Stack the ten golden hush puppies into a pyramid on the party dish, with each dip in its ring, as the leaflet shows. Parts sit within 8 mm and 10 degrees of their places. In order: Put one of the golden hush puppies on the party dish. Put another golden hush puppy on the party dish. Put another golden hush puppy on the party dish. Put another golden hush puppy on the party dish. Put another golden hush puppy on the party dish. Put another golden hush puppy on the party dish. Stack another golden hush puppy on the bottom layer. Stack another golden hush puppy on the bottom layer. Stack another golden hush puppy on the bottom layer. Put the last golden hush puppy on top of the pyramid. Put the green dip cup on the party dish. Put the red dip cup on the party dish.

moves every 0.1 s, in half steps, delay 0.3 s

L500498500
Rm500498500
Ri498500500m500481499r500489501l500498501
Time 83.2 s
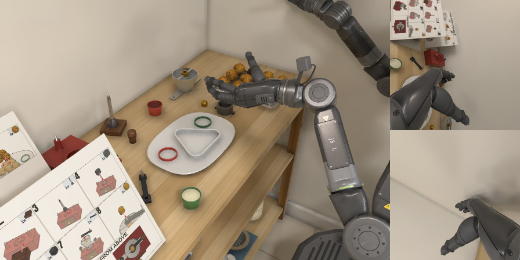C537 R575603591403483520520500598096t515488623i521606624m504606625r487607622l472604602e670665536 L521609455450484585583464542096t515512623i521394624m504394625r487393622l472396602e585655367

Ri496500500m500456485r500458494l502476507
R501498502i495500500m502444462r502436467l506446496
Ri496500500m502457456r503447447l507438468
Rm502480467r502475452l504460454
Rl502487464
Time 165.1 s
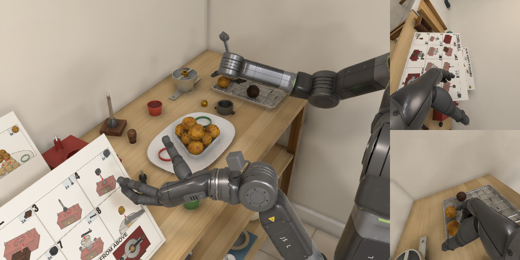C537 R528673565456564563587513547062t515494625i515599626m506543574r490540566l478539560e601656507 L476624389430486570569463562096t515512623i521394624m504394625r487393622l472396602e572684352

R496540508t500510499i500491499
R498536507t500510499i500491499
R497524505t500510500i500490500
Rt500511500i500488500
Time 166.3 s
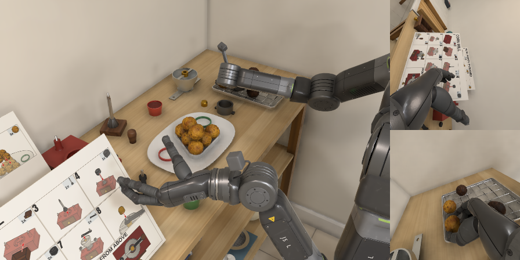C537 R527682566456564563587513547026t515518625i515575625m506543573r490540566l478539559e601657505 L476624389430486570569463562096t515512623i521394624m504394625r487393622l472396602e572684352

R488458443500484500500m500500497
R486466429502472499500m500500497r500500497l500500498e525520500
R487472433504466499500t501512498m500500497r500500497l500500498
R488478437504462499500
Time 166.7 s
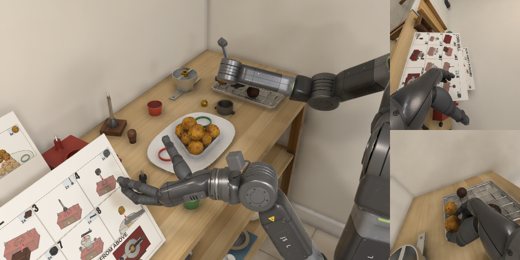C537 R526676561453564561585513552025t515519624i515573625m506543569r490540562l479540556e601658505 L476624389430486570569463562096t515512623i521394624m504394625r487393622l472396602e572684352

R486480437504460499500m500500497r500501497l500501498
R486482437504460499500
R486484437504460499500
R486484435504460499500m500501498r500501499l500501498e526510510
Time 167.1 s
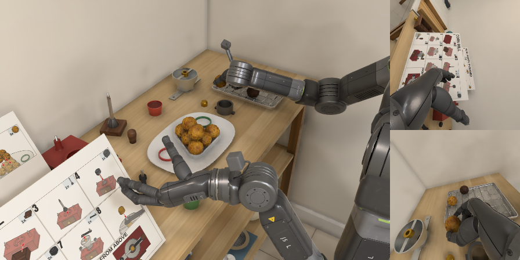C537 R523671547440563549569511571024t515519624i515573625m506543566r490540559l479540553e608662506 L476624389430485570569463562096t515512623i521394624m504394625r487393622l472396602e572684352

R486486435504460499500e525506511
R484486438504462499500e522504510
R484486438504462499500m500501499r500501499e521504506
R486488437504460499500e519504507
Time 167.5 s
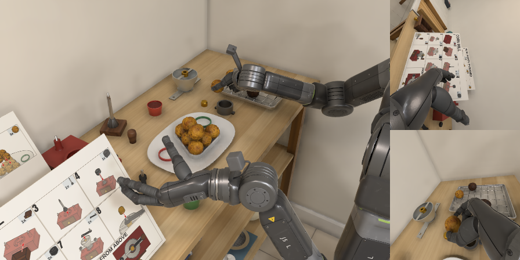C537 R519668534430563533548508588025t515519624i515573625m506544563r490541557l478541551e613665507 L476624389430486570569463562096t515512623i521394624m504394625r487393622l472396602e572684352

R484488436504460499500e518502509
R484488436504460499500e513500508
R484488436504460499500e511498509
R484492436502460499500e509498510
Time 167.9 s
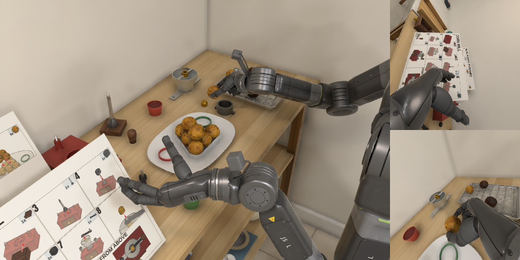C537 R516666520424563515523505597025t515519624i515573625m506545562r490542556l478542551e616665508 L476624389430485570569463562096t515512623i521394624m504394625r487393622l472396602e572684352

R482492436502462499500e507496508
R482492436504462499500e503494510
R482494436504462499500
R483500434502466499500
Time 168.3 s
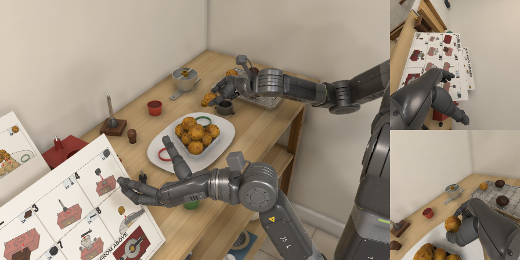C537 R513664507423564496496502600025t515519624i515573625m506545562r490542556l478542551e618665510 L476624389430485570569463562096t515512623i521394624m504394625r487393622l472396602e572684352

R483506434502472499500
R487512447502482499500
R492514467
R496510487
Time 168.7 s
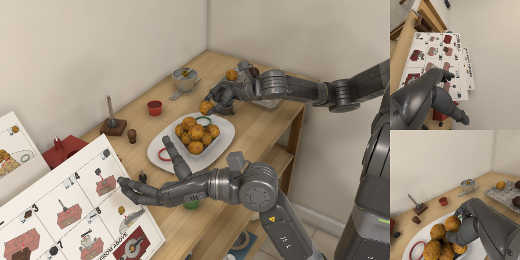C537 R509664493426564480474500596025t515519624i515573625m506545562r490542556l478542551e617665510 L476624389430486570569463562096t515512623i521394624m504394625r487393622l472396602e572684352

hold
hold
R503498501
hold
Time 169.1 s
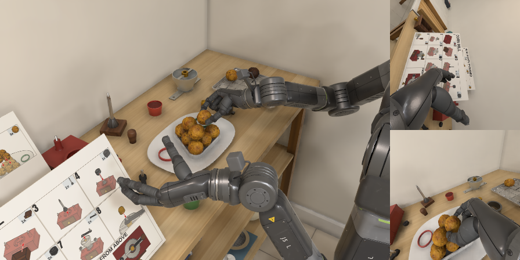C537 R508667488427565478470500596025t515519624i515573625m506545562r490542556l478542551e616666507 L476624389430485570569463562096t515512623i521394624m504394625r487393622l472396602e572684352

R503504501e504498505
R500516500e507502502
R500526500e510506499
R500528500e511508496
R503522501
R503518501
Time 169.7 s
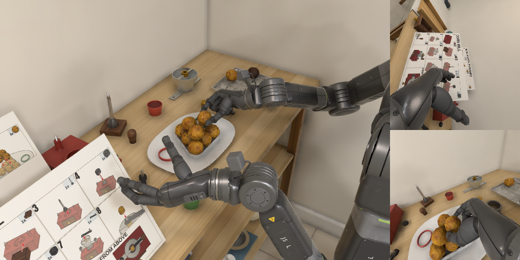C537 R508669488427565478470500596025t515519624i515573625m506545562r490542556l478542551e617666508 L476624389430485570569463562096t515512623i521394624m504394625r487393622l472396602e572684352

R503512501
hold
hold
hold
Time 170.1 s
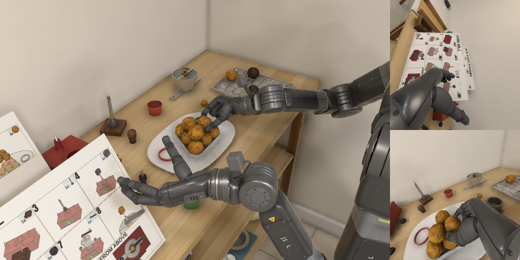C537 R508673488427565478470500596025t515519624i515573625m506545562r490542556l478542551e619667507 L476624389430485570569463562096t515512623i521394624m504394625r487393622l472396602e572684352

hold
hold
R499500503
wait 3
Rt500506499i501495499
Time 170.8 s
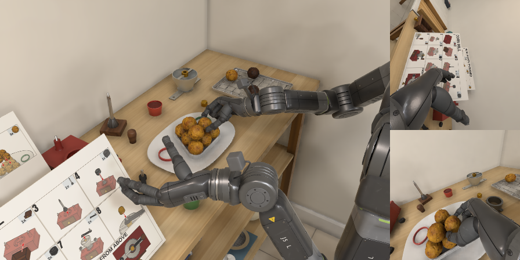C537 R508674488427565478470500596025t515519624i515573625m506545562r490542556l478542551e619667507 L476624389430485570569463562096t515512623i521394624m504394625r487393622l472396602e572684352

R501498502t499500500i500499500
Rt500499500i500501500
Rt500498500i500502500
R500498500t500498500i500502500
Rt500498500i500503500
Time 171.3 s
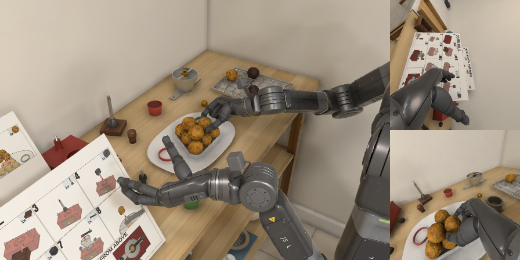C537 R508674488427565478470500596027t515518624i515574625m506545562r490542556l478542551e619667507 L476624389430485570569463562096t515512623i521394624m504394625r487393622l472396602e572684352

R500494500t500492500i500509500m500499504r500499504l500499503
R501490502t500487500i500514500m500498507
R501478502t500483500i500517500m500499508r500497505l501498506
R502468506t500485500i500516500m500499507r500499505
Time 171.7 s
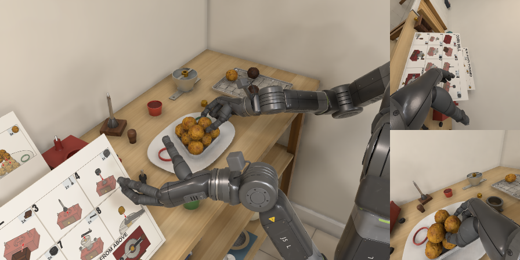C537 R508674488427565478470500596031t515515624i515577625m506545562r490542556l478542551e618667507 L476624389430485570569463562096t515512623i521394624m504394625r487393622l472396602e572684352

R512460532498504501500m500500505l500500503
R526464563498510501500r500501503l500500502e521482533
R537472589496520501500r500500502l500500502e530484536
R540480599496530501500m500500501r500500502l501499502e530488528
